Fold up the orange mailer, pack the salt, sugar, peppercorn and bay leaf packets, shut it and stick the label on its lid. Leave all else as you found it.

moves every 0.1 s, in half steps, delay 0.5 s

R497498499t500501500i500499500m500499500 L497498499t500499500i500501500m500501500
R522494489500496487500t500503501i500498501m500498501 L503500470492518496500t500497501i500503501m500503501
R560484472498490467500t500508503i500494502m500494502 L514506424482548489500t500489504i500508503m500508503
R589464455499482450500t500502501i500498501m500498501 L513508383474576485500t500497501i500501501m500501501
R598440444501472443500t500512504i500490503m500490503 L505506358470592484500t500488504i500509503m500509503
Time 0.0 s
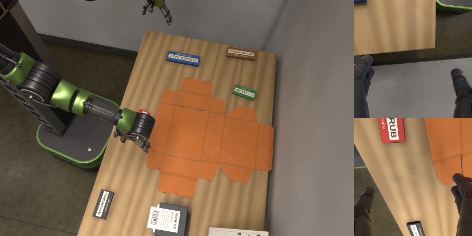C565 R459772350500600500592500462126t500425646i512574647m488574647e398684365 L479772521500600500408500538126t500575645i512426647m488426647e414697490

R587418437501464445500t500499498i500499499m500499499 L490500350470598486500t500502497i500500498m500500498
R576400434499458450500t500499498 L480496351471602488500t500501497i500501498m500501498
R562390432496456453500t500496497i500502498m500502498 L468488365479604488500i500498498m500498498
R556384432492454454500t500502498i500499498m500499498 L456480388491608484500t500498499i500502499m500502499
R552384433487454454500 L447474406500608479500t500495500i500504500m500504500
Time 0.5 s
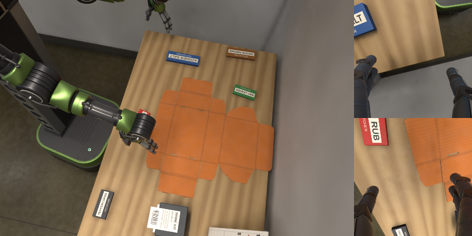C565 R470769346517598500593484468123t500430647i512570648m488570648e397685364 L482773509504599490421509561121t500569648i512430648m488430648e411698487

R550384432483454453500t500504499i500497499m500497499 L440470418505608475500t500495500i500504499m500504499
R539406446484462463500t500505500i500496500m500496500 L438468423507608475500t500495500i500504500m500504500
R523440466488476476500t500507501i500495501m500495501 L438466425509608474500t500495500i500504500m500504500
Rt500518502i500486502m500486502 L438468425509610476500t500495500i500505500m500505500
Rt500505501i500496501m500496501 L441468426508610479500t500495500
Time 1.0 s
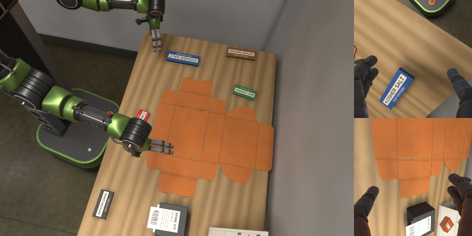C565 R485748332549587509587452496117t500432646i512566647m488566647e394686360 L477771481498597475483525595116t500567645i512434647m488434647e397701482

Rt500496499i500501499m500501499 L441468426509610481500t500495500i500504500m500504500
L441468426507610483500t500495500i500504500m500504500
L438468425508610485500t500495500i500505500m500505500
L438468423508610487500t500495500
L435468422509610489500t500495500i500505500m500505500
